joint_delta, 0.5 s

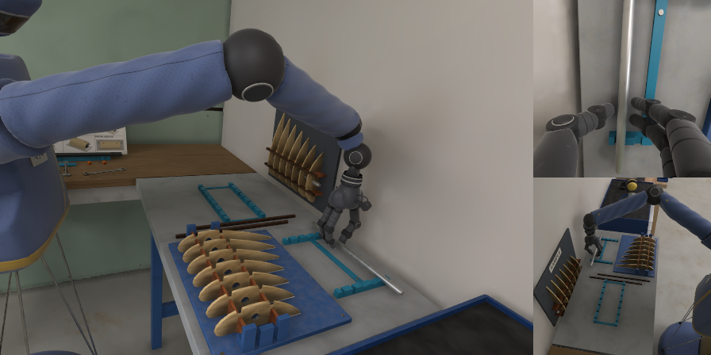R joints 113 16 -131 68 -69 35 -51, 958 -189 29, -5 -1 -100, -98 -17 5, 25, tips 0 -24 177, 15 23 178, -15 23 178. Torso joints 576. Base. Camera 439 -945 497, 32 89 -32, 95 -30 11

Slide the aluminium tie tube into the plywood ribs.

R500500500500500500500475t500510500i500489500m500489500 B500500500
